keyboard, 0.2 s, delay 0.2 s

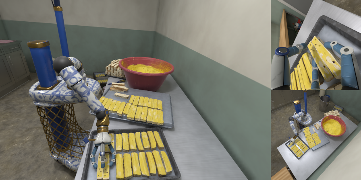R -108 628 391, 16 56 -81, -10 83 55, 58, tips 0 -37 145, 34 15 146, -34 16 146. Base. Camera 1489, 3 47 88, 100 -7 0

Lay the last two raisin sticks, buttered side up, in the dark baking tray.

> z28 thumb 0 -8 0 index 11 7 0 middle -11 6 0
